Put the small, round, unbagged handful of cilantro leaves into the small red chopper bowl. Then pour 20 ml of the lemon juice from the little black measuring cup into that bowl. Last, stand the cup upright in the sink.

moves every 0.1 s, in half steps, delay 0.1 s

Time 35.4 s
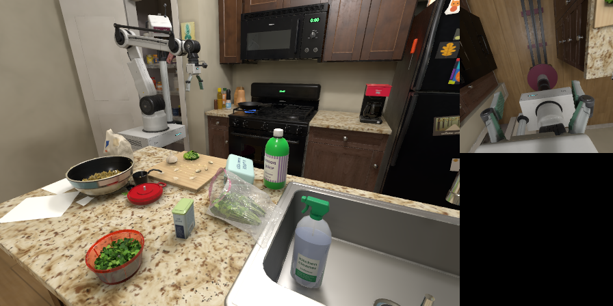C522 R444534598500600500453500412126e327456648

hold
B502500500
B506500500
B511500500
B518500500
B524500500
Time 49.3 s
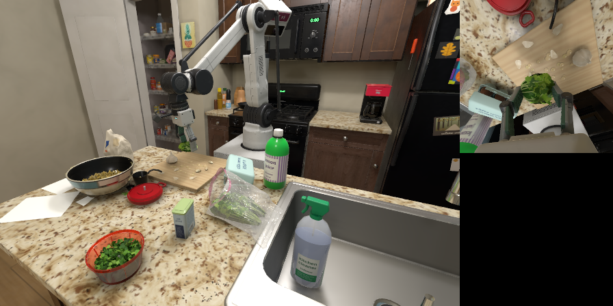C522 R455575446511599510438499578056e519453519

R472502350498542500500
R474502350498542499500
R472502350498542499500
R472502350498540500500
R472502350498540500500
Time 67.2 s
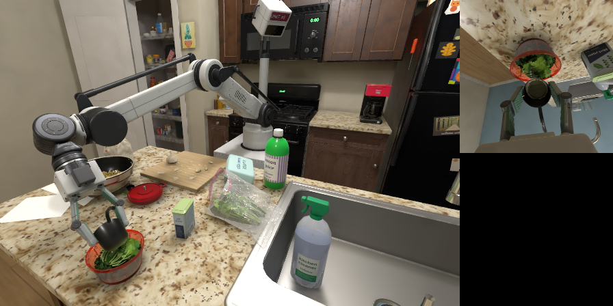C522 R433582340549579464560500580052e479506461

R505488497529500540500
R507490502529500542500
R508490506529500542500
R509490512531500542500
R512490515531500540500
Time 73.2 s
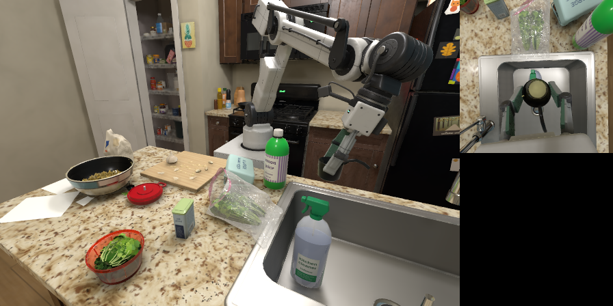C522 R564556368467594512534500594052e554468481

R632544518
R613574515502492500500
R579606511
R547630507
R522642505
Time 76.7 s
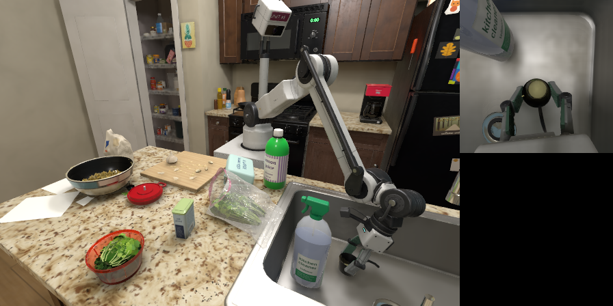C522 R589642372467594510529500596052e574505450

R500500500500500500523
hold
hold
hold
R500498500
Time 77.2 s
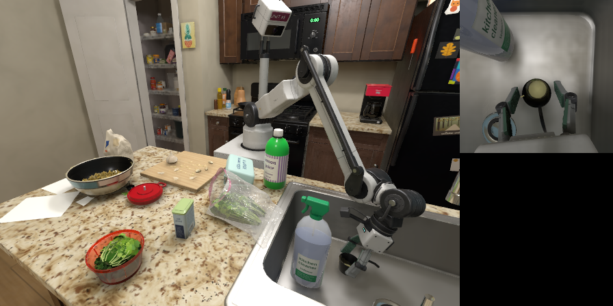C522 R589642372467594510529500596076e574505450

R500486500
R500468500
R500440500
R500416500498500499500
R502392500497500497500
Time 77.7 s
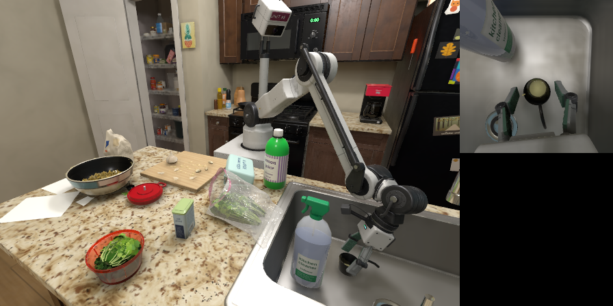C522 R589636372467594510529500596076e573500453

R506376499496500493500
R512368497497498486500
R516366496496498483500
R519364495493500479500
R521364495492500477500
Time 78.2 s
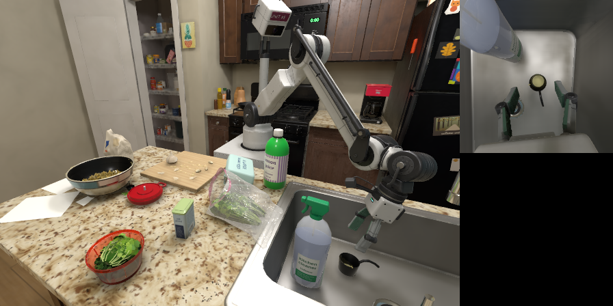C522 R591612371474596508529500596076e567484464

R521364495492500477500
R521366495492500477500
R519374495493500479500
R517388496493500481500
R514412497494500485500
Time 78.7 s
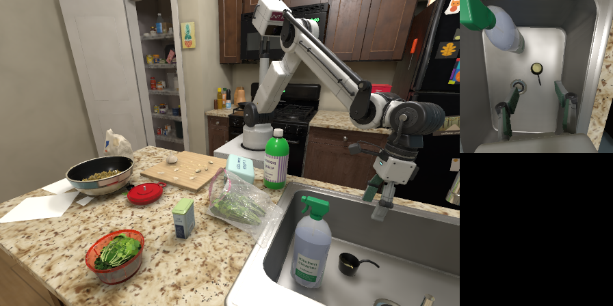C522 R595585370489599503529500596076e561472477

R510436498497500488500
R506462499498500492500
hold
hold
hold
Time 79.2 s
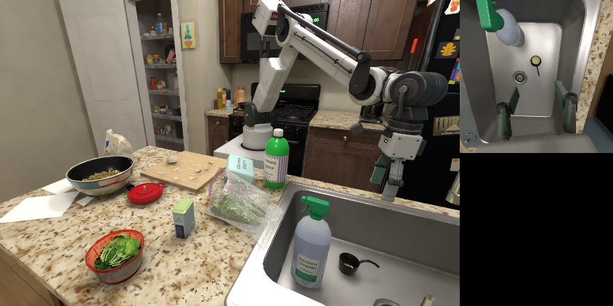C522 R597575370495600501529500596076e559469480

hold
hold
hold
hold
hold
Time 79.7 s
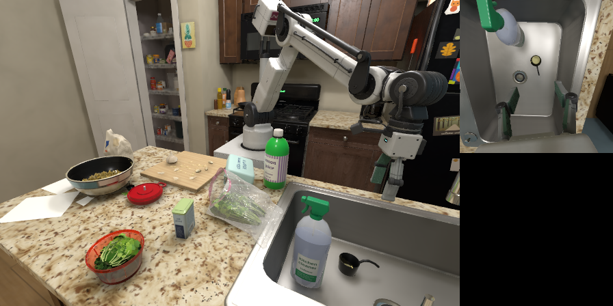C522 R597575370495600501529500596076e559469480

hold
hold
hold
hold
hold
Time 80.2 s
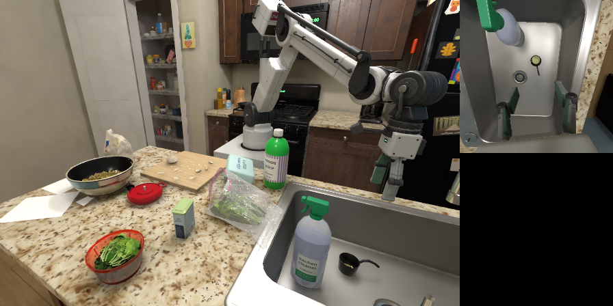C522 R597575370495600501529500596076e559469480

hold
hold
hold
hold
hold
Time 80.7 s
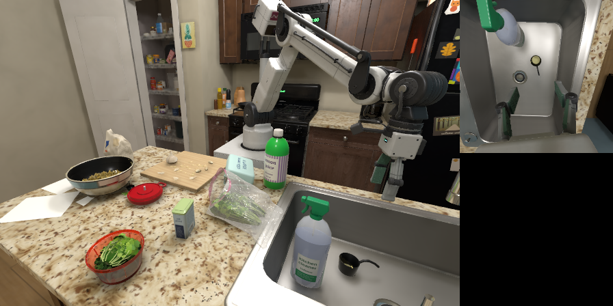C522 R597575370495600501529500596076e559469480

done
